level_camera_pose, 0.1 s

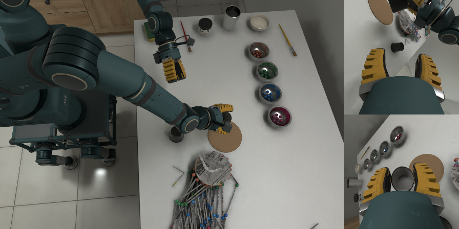R 188 752 288, 77 60 23, -10 46 -88, 48. L 21 730 433, 30 48 -83, -40 -73 -56, 61. Camera 896, 0 93 37, 100 -1 0
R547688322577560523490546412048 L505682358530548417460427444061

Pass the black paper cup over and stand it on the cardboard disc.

R550690321578560519498532405044 L503684357529549418447437443060
